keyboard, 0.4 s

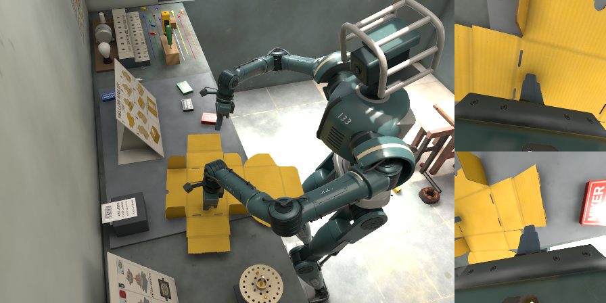R -18 1043 1077, -19 95 -26, -8 24 97, 0. L -56 1120 742, -17 98 -1, -6 0 100, 0. Base. Camera 1148, 1 74 67, 100 -2 0

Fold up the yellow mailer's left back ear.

R> d30 f49 s42 i12
